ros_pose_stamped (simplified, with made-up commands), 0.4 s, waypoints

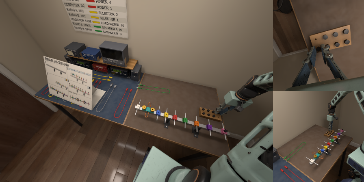R 559 -124 47, 0 0 -100, -26 97 0, 20. Head 33 52. Camera -17 176 675, 52 34 -78, 55 -84 0
pose: {position: {x: 0.5591, y: -0.1238, z: 0.0473}, orientation: {x: -0.132, y: 0.991, z: -0.001, w: 0.001}}
gripper: {position: 0.0195}
head: {pan: 0.580, tilt: 0.899}

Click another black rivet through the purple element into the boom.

pose: {position: {x: 0.5591, y: -0.1238, z: 0.0474}, orientation: {x: -0.133, y: 0.991, z: -0.001, w: 0.000}}
gripper: {position: 0.0000}
head: {pan: 0.577, tilt: 0.899}
